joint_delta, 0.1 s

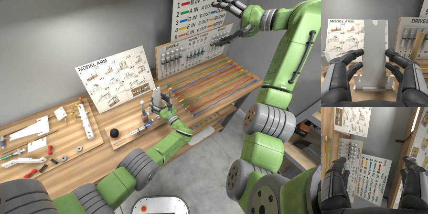R joints 26 29 65 38 98 -109 -16, 697 -249 511, 67 66 -34, 15 33 93, 126, tips 18 -74 147, 18 74 147, -18 74 147, -18 -74 147. L joints -44 12 44 10 -71 -89 -130, 635 1 137, 87 50 1, 50 -87 -1, 46, tips 18 31 146, 18 -32 146, -18 -36 146, -18 36 146. Torso joints 780. Base. Head -2 53. Camera 108 -4 768, 60 -1 -80, -3 -100 0

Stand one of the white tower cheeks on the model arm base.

R500500500500499500500500t500500500i500500500m500500500r500500500 L500502494499499499504485t500485496i500521494m500523495r500477495 B500500500
